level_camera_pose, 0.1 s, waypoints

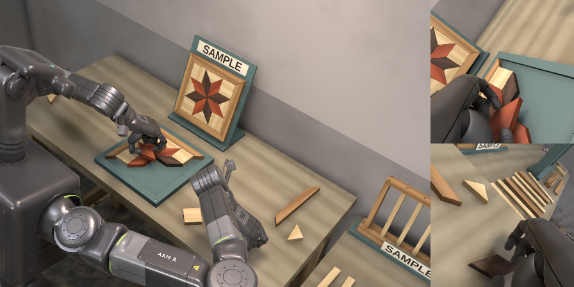R 177 1051 787, 1 100 3, 92 0 -38, 25, tips 16 19 106, 16 74 107, 6 43 74, -10 40 66, -21 39 59. L -98 1018 1063, 0 100 -2, -94 0 -34, 17, tips 17 -24 107, 17 -68 108, 7 -44 63, -10 -42 57, -22 -42 51. Base. Camera 1074, 7 67 74, 99 -10 0
R544763447501600503592500462025t500500500i500500500m500500500r500500500l500500500 L475755516500600498406500466017t500500500i500500500m500500500r500500500l500500500 B500500500

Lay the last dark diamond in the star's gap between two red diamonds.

Rt501499501r500500499 L484756510500600499401500485002t500493497i501509496r501501501l501501500
